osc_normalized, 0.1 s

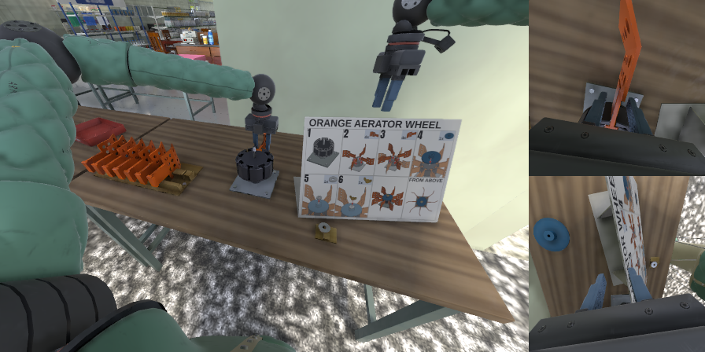R 709 -147 298, -14 -4 -99, -96 -25 15, 40. L 709 201 101, 0 0 -100, 1 -100 0, 36. Base. Camera 143 25 475, 72 21 -67, 28 -96 0

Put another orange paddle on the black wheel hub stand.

[0.000, 0.000, 0.000, 0.000, 0.000, 0.000, 0.28, -0.004, 0.007, 0.068, 0.000, 0.000, 0.000, 0.34, 0.000, 0.000, 0.000]
